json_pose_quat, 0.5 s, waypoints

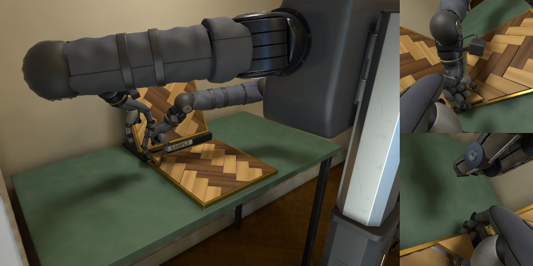R 545 128 848, 0 0 -100, 77 64 0, 32, tips 15 24 124, 24 71 125, 6 70 125, -10 42 56, -22 42 51. L 488 223 973, 0 0 -100, -21 98 0, 58, tips 15 -10 125, 24 -83 125, 6 -84 126, -10 -41 66, -21 -39 60. Base. Camera -255 657 1339, 67 -63 -39, -68 -73 1
{"right": {"position": [0.545, 0.128, 0.848], "rotation": [0.001, -0.423, -0.906, 0.001], "gripper": 0.032, "thumb": [0.015, 0.024, 0.124], "index": [0.024, 0.071, 0.125], "middle": [0.006, 0.070, 0.125], "ring": [-0.010, 0.042, 0.056], "little": [-0.022, 0.042, 0.051]}, "left": {"position": [0.488, 0.223, 0.973], "rotation": [0.001, 0.107, -0.994, 0.002], "gripper": 0.058, "thumb": [0.015, -0.010, 0.125], "index": [0.024, -0.083, 0.125], "middle": [0.006, -0.084, 0.126], "ring": [-0.010, -0.041, 0.066], "little": [-0.021, -0.039, 0.060]}, "base": [0.000, 0.000, 0.000]}

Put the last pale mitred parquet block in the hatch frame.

{"right": {"position": [0.544, 0.126, 0.837], "rotation": [0.000, -0.423, -0.906, 0.001], "gripper": 0.017, "thumb": [0.015, 0.035, 0.122], "index": [0.023, 0.064, 0.124], "middle": [0.006, 0.065, 0.124], "ring": [-0.011, 0.043, 0.056], "little": [-0.022, 0.042, 0.050]}, "left": {"ring": [-0.010, -0.040, 0.065], "little": [-0.021, -0.039, 0.059]}}
